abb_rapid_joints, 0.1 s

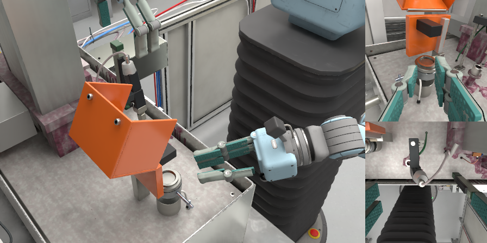R joints 104 -12 11 3 -115 13, 533 -100 271, 0 0 -100, 0 -100 0, 120. L joints 18 13 107 54 -60 155, 541 132 118, 75 -60 -27, -59 -80 12, 25. Torso joints 464. Camera 850 417 626, -48 -55 -69, -75 66 0
T_ROB_R: MoveAbsJ [104.5,-12.1,10.8,3.4,-114.9,13.2], vmax, fine, tool0;
T_ROB_R: g_MoveTo 120.0;
T_ROB_L: MoveAbsJ [18.2,13.3,107.0,53.8,-59.6,155.1], vmax, fine, tool0;
T_ROB_L: g_MoveTo 25.4;
Set_torso [463.9];

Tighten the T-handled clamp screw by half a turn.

T_ROB_R: MoveAbsJ [103.9,-12.1,11.9,3.2,-115.5,13.1], vmax, fine, tool0;
T_ROB_L: MoveAbsJ [20.8,20.8,95.5,73.6,-59.1,138.0], vmax, fine, tool0;
T_ROB_L: g_MoveTo 25.7;
